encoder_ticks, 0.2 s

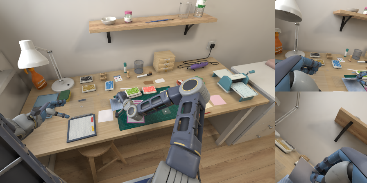R joints 43 77 54 119 -19 -59 -41, 782 -48 813, 64 30 -71, 73 6 68, 0, tips 13 32 104, 18 41 105, 3 41 105, -10 39 101. L joints 32 21 -5 133 97 61 -83, 618 202 971, 22 -82 -53, -97 -25 -1, 81, tips 13 10 103, 18 -89 104, 3 -89 105, -11 -90 102. Torso joints 468. Camera 142 -21 1464, 70 -18 -69, -25 -97 0
2535,2923,2666,3403,1831,1375,1583,0,13,32,104,18,41,105,3,41,105,-10,39,101,2415,2289,1992,3563,3154,2746,1107,81,13,10,103,18,-89,104,3,-89,105,-11,-90,102,468

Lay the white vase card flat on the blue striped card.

2533,2930,2658,3403,1830,1373,1584,0,13,36,103,18,37,103,3,41,105,-10,39,101,2415,2289,1992,3563,3154,2746,1107,81,13,10,103,18,-89,104,3,-89,105,-11,-90,102,468
